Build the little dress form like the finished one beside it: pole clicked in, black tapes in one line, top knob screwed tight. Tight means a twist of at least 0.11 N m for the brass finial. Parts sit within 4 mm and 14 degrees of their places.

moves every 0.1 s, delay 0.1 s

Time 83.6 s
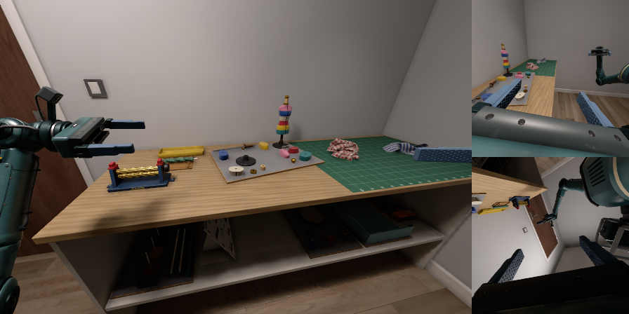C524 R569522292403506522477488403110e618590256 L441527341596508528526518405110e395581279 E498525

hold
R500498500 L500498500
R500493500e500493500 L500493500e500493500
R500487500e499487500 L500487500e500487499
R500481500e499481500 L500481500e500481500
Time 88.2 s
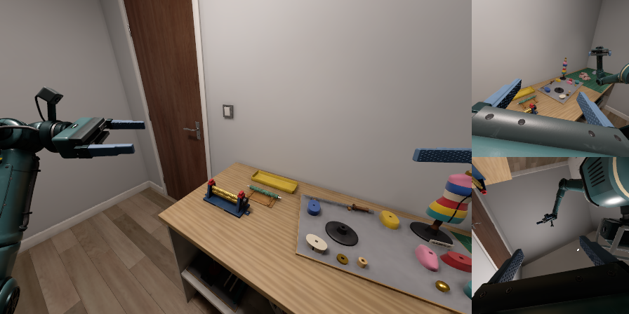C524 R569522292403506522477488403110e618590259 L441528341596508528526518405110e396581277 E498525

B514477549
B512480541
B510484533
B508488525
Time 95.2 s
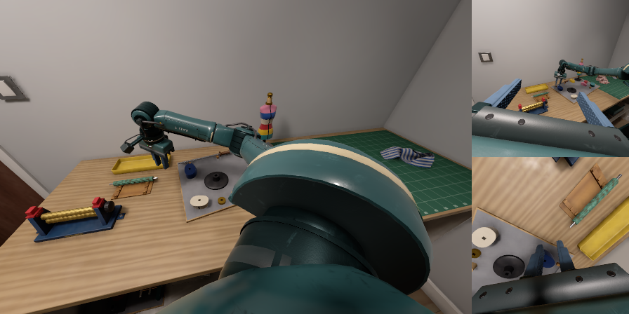C536 R431599371494599515411488543026e507562353 L372523237527508596594518472110e401577165 E439537

R516513527509515494500
R518513528510515494500
R519513527510515493500
R521512527510515493500
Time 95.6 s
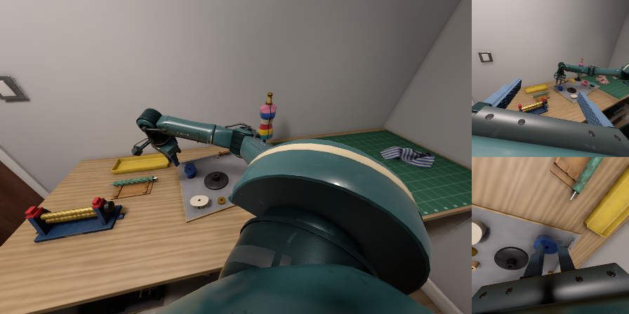C536 R437604381507596527420489559026e507563353 L372523237527508596594519472110e401577165 E439537

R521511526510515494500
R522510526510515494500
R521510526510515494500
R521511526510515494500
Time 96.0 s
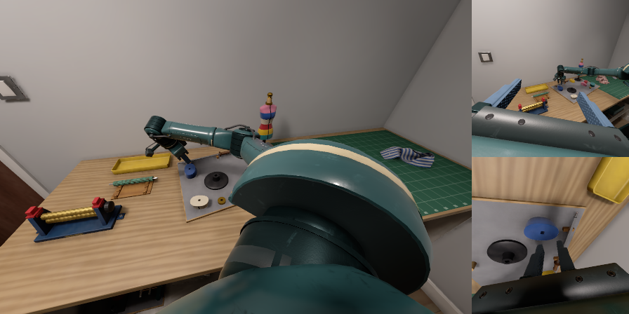C536 R448609394525589538436486576026e507563353 L372523237527508596594519472110e401577166 E439537

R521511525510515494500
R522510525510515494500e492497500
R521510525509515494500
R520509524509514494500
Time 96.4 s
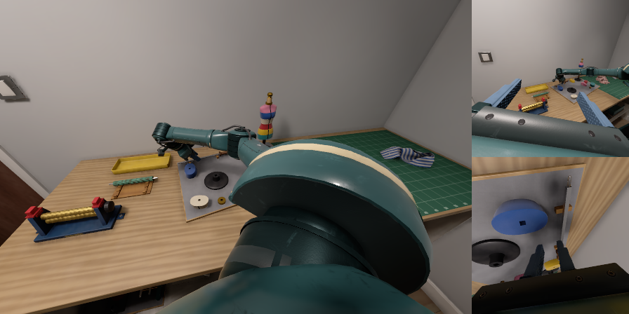C536 R458613405542580543453479586026e503563352 L372523237527508596594519472110e401576166 E439537

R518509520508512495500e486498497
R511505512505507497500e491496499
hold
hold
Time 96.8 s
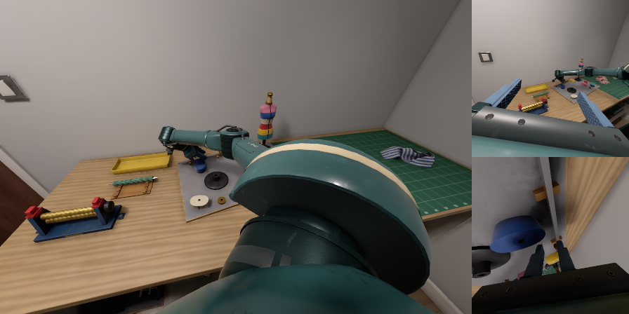C536 R463615410551574543462474589026e500562351 L372523237527508596594519472110e401576166 E439537

hold
R503502507500501500500
R507504514501503500500
R508505517501503500500
R508506516501503500500
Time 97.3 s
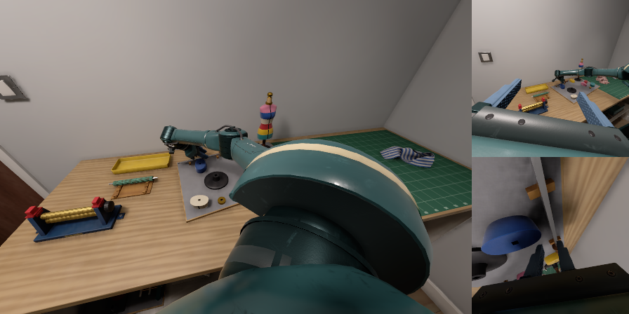C536 R465617414553574542465474590026e497562350 L372523237527508596594518472110e401576166 E439537

R509509513
R509512510
R510514509
R509513508
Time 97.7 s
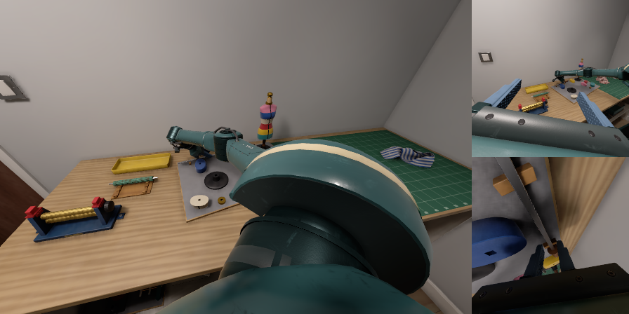C536 R469621420554573542467473590026e495564349 L372523237527508596594519472110e401576166 E439537

R506509504
hold
hold
R500500500500500500474
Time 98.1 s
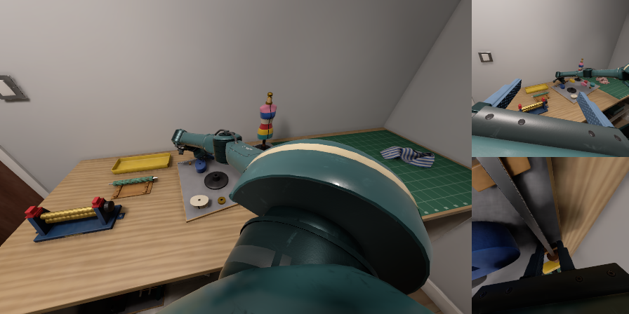C536 R471624421553573542467473590026e495564349 L372523237527508596594519472110e401576166 E439537

hold
hold
hold
hold
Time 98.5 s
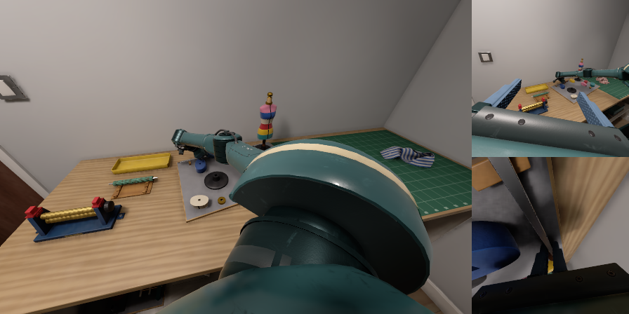C536 R471624421553573542467473590007e495564349 L372523237527508596594519472110e401576166 E439537

hold
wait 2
R500485500
R501472498499500501500
R503470495497499504500
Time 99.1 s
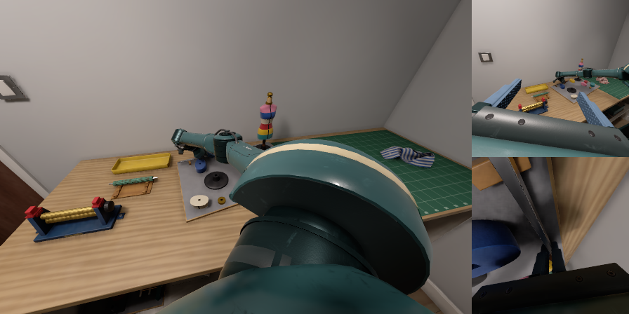C536 R471620421553574542466473590007e498562351 L372523237527508596594518472110e401576165 E439537

R503476491494498508500
R503483490492496512500
R502489489490495514500
R502492488489495514500
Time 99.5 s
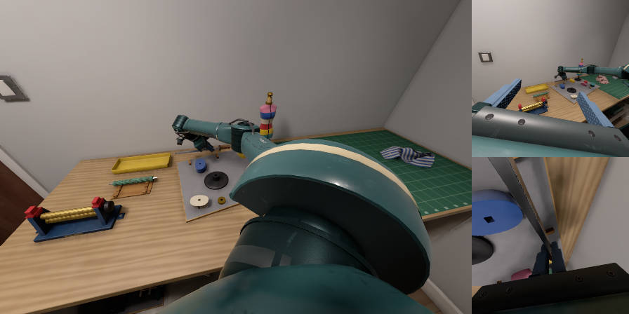C536 R472611417540584536466477591007e513558356 L372523237527508596594518472110e401576166 E439537

R503492486489496514500
R503492486489496514500
R503492486489495514500
R503491486490495514500
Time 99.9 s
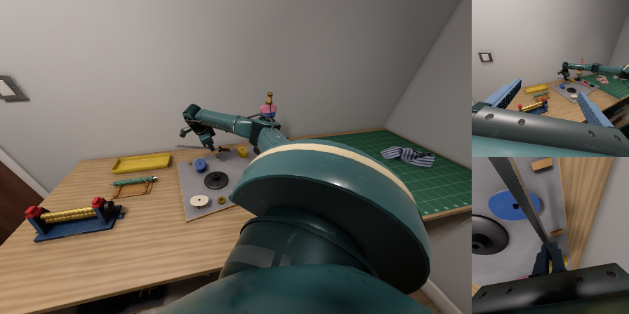C536 R473608412519595524464484592007e527555357 L372523237527508596594519472110e401576166 E439537

R503491486490495514500
R503491485489495515500
R503491485489495515500
R503490485489496514500
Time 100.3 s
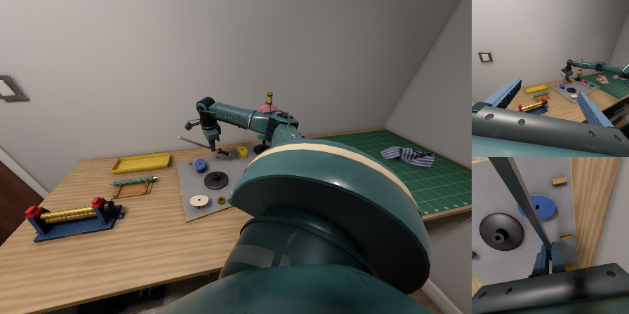C536 R474604405496600509459490591007e539552356 L372523237527508596594518472110e401576166 E439537

R503490486489496514500
R503490486489495514500
R503490485490495514500
R503489485490495514500
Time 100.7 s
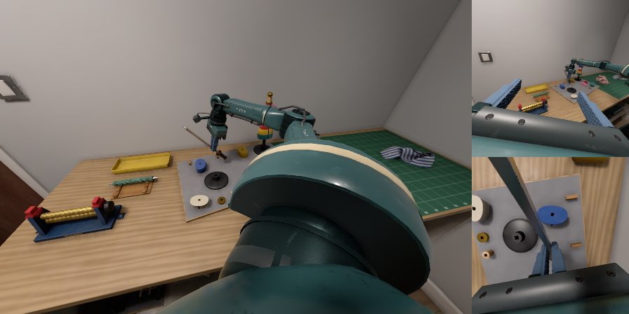C536 R475600399474596492455495589007e548548354 L372523237527508596594518472110e401576166 E439537

R504489485489495514500
R504488485489495514500
R503488485489496514500
R504488485489496515500
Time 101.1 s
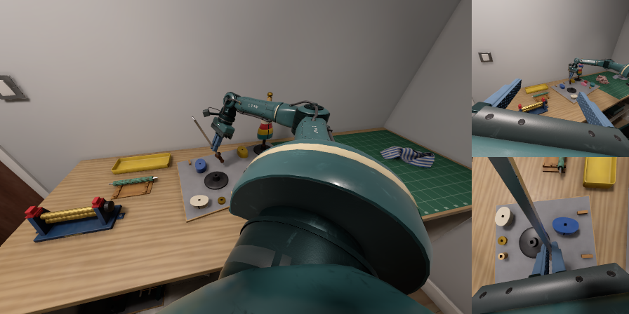C536 R477595393456586475449498586007e554544352 L372523237527508596594518472110e401576166 E439537

R504488486489495515500
R504487486489495514500
R504488486490496513500
R503493491494498508500
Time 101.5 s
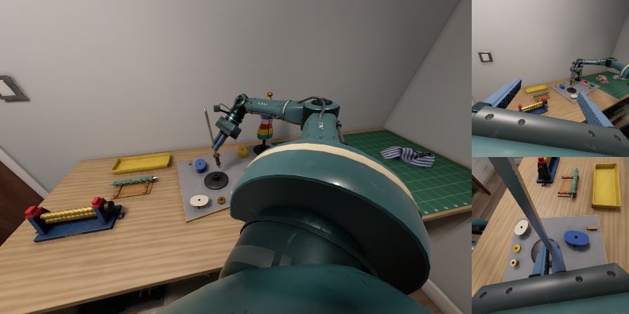C536 R478590386441570459443500582007e558541350 L372523237527508596594518472110e401576166 E439537

R501497497498499503500
hold
hold
R499499492500501500500
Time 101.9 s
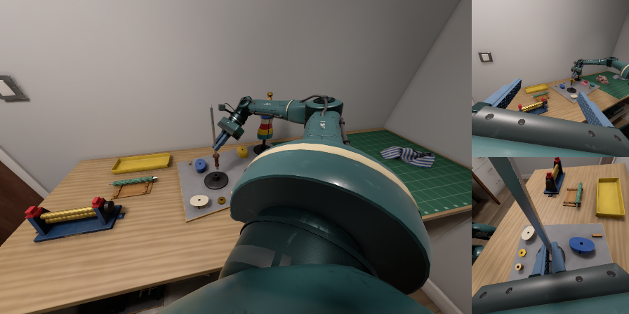C536 R479589385438565456442499581007e558540350 L372523237527508596594518472110e401576166 E439537

R498499484500503500500
R499499486500504500500
R500500492499505500500
R499501493499504500500
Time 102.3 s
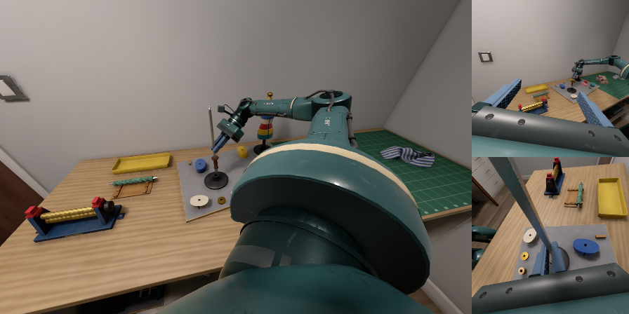C536 R478589380436565459446499584007e562535348 L372523237527508596594519472110e401576166 E439537

R499501492500503500500
R499501493500502500500
R500501496
R500503498
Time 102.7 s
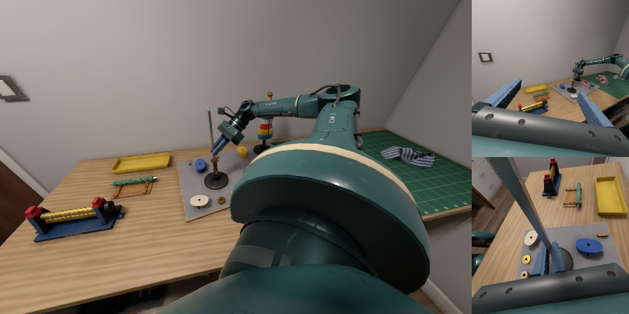C536 R478589377434565462449500586007e564532347 L372523237527508596594519472110e401576166 E439537

R500506500
R500509500
R500510500
R500507499
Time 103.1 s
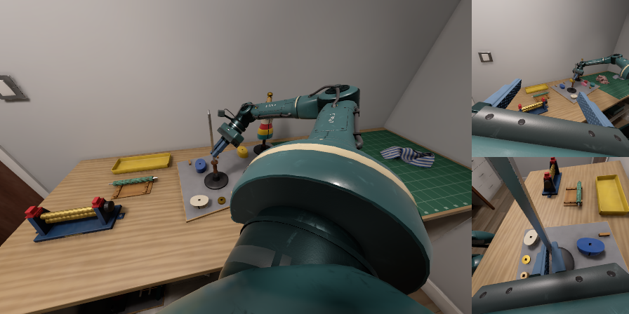C536 R478592377434565462449500586007e563533347 L372523237527508596594518472110e401576166 E439537

hold
hold
hold
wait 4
R501503499
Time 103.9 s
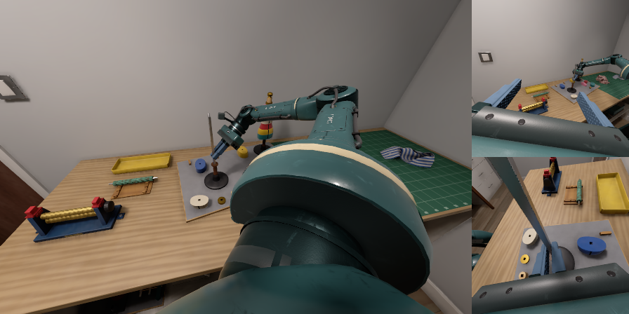C536 R478594377434565462449499586007e563533347 L372523237527508596594518472110e401576166 E439537

R501507500
R500509500
R500510500
R500510499
